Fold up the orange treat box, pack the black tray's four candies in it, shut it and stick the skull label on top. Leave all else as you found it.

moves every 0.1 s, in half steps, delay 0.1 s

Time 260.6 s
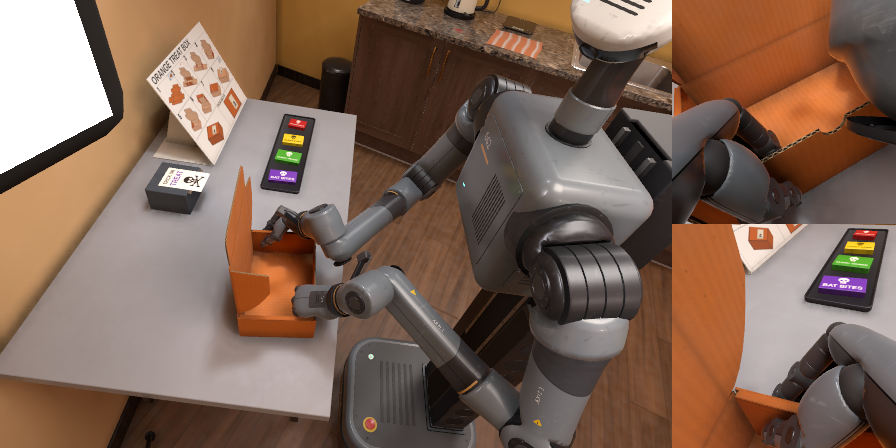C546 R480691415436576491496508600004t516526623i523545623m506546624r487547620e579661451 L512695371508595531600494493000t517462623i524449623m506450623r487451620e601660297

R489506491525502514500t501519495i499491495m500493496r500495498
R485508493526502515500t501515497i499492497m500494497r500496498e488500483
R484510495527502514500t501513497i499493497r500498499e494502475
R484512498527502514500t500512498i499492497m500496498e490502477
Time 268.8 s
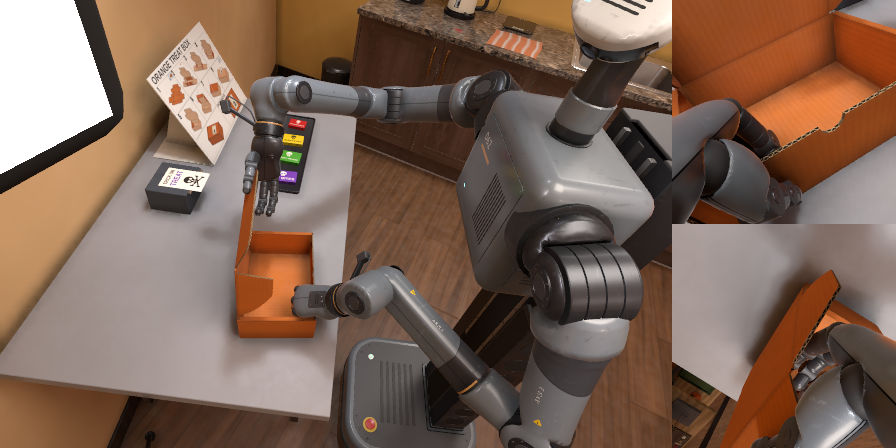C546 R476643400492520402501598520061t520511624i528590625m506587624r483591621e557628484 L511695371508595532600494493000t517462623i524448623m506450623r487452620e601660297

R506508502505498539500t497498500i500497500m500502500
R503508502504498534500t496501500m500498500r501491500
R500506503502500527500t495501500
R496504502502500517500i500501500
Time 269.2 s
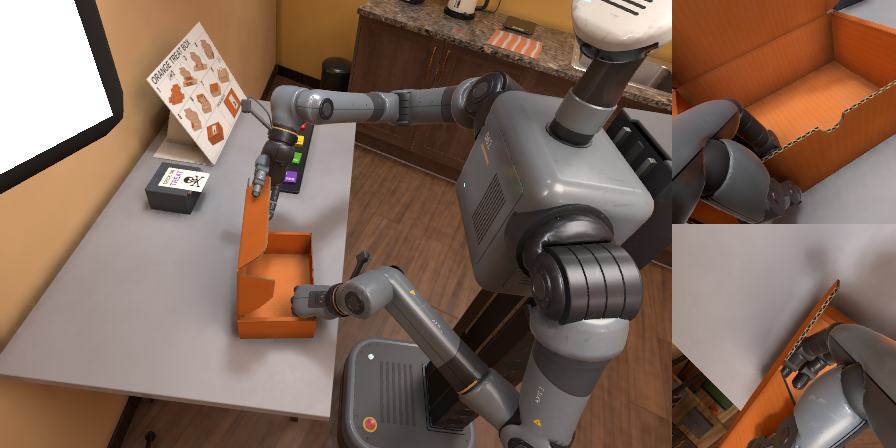C546 R478645400489520403479595522060t523510624i527587625m506586624r484584622e565631487 L511695371508595532600494493000t517462623i524448623m506450623r487452620e601660297

Rt494499500
Ri500502500
hold
R493500502501500506500t495502499i500500499m500499500
R496506505502500517500t496514499i500493500m500496500
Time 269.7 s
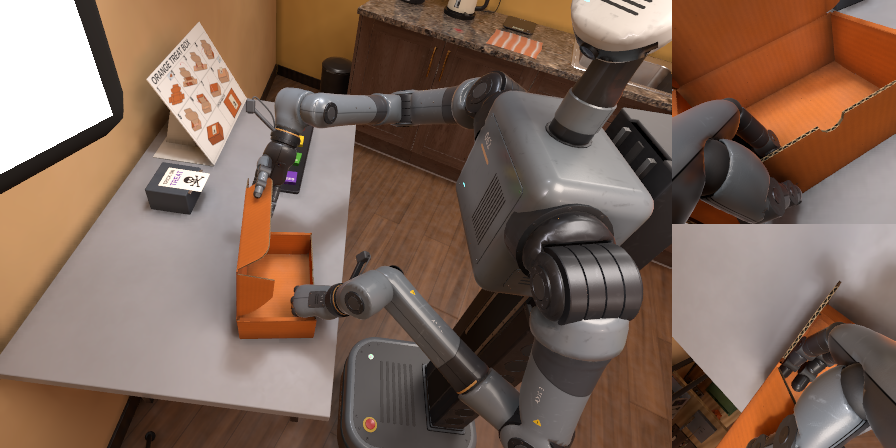C546 R478645400489520403477595523060t522510624i527587625m506585624r484582621e565631487 L511695371508595532600494493000t517462623i524448623m506450623r487452620e601660297

R499510504504502531500t497528495i499486499m500492499
R500512503506502535500t498537491i499481498m500490498
R502516504506500535500
R501520506505498529500t500533488i499483496m500486498r500496499
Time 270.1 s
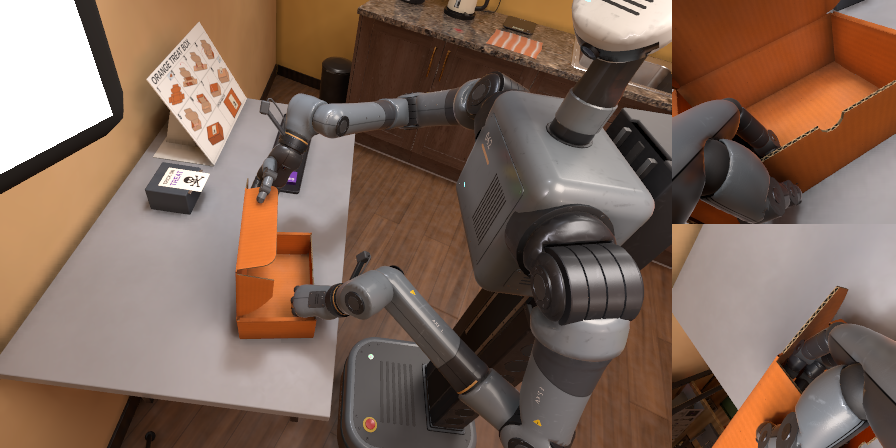C546 R479646399484520403456586526025t520531621i526570623m506575623r484582621e572634488 L511695371508595532600494493000t517462623i524448623m506450623r487452620e601660297

R498522506505498526500t501526490i499486497m500486498r501490499
R496524505505500526500t500517494i499490498m500488499r501486500
R496524505506500525500t496476506i501511504m500504503r501493500
R498520503505500514500t495472506i501514504m500508503
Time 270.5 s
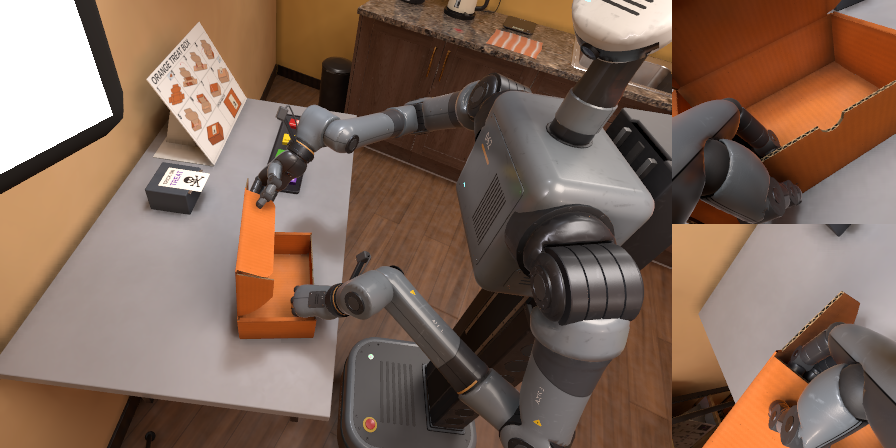C546 R479648400481521404438573528005t520540619i525560622m506563622r485570621e579637488 L511695371508595532600494493000t517462623i524448623m506450623r487452620e601660297

Rt495470505
Rt496481501i501508501
R496508499t497491500
R497502500500500500500t498498500 L497502500500500500500
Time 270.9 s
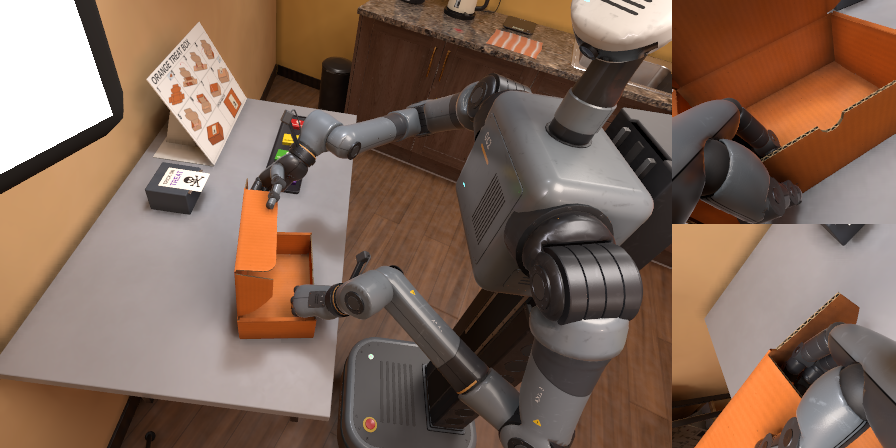C546 R479649400480521404437572529046t516509624i526573625m506571624r485571621e579637488 L511695371508595532600494493000t517462623i524448623m506450623r487452620e601660297

Rt499504500
Rt499507500i500501500
Rt499510500
Rt500511499i500499500
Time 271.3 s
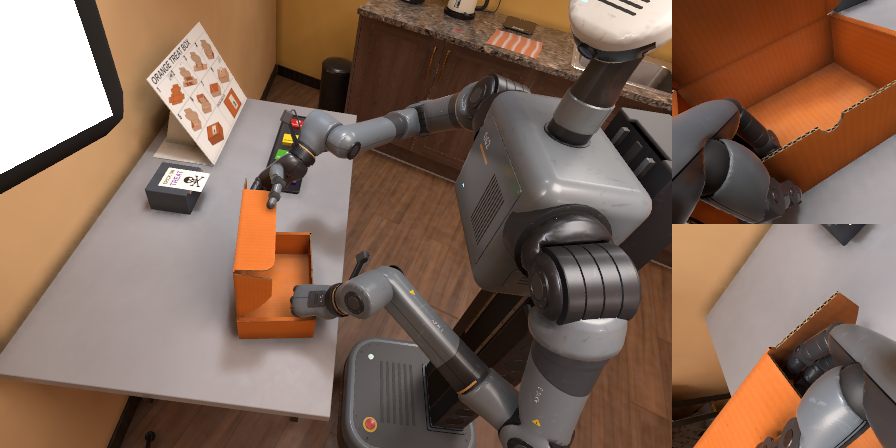C546 R479649400480521404437572529045t515511624i526574625m506571624r485571621e580637488 L511695371507595532600495493000t517462623i524448623m506450623r487452620e601660297

Rt500512499i500498500
R499508502501502506500t500513499i500497500
R500514503502502517500t500512499
R500514503503502522500t500511499
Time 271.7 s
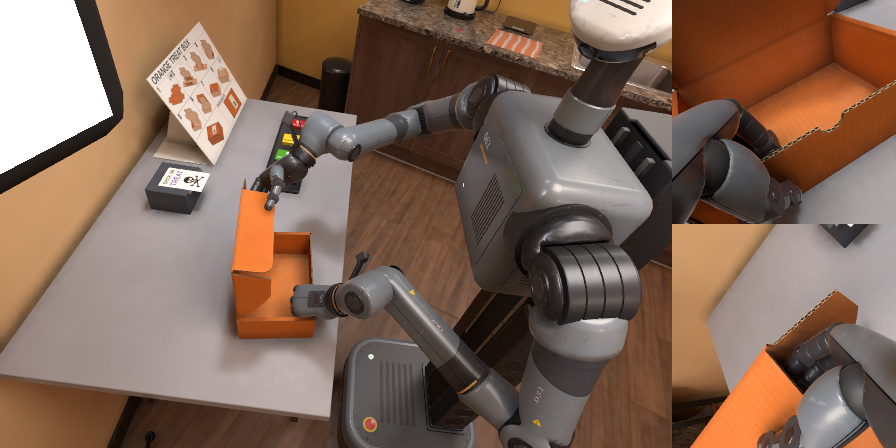C546 R479650400478520405433568530036t516519624i526572625m506571624r485571621e582639487 L511695371507594532600495493000t517462623i524448623m506450623r487452620e601660297

R499514502504500524500t500510498
R496512502506500522500t500509498
R496512502504500521500
R496512502504500521500
